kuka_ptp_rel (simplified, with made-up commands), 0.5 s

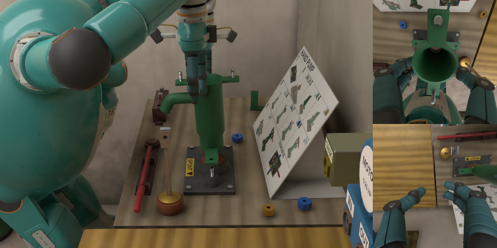R joints 111 90 -59 122 117 -102 -28, 380 -261 336, 1 1 -100, 0 100 1, 36, tips 0 -27 145, 12 26 146, -12 26 146. L joints 117 38 -68 107 -78 96 6, 387 -19 256, 0 2 -100, 1 -100 -2, 67, tips 0 43 145, 12 -43 146, -12 -38 147. Torso joints 425. Base. Camera 437 -1281 757, -7 90 -44, 100 6 -4

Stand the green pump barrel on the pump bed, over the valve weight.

R: GRIP(36.6)
L: PTP_REL {A1 -0.98, A2 -0.20, A3 -0.72, A4 0.41, A5 -1.18, A6 -0.78, A7 0.10}
L: GRIP(51.7)
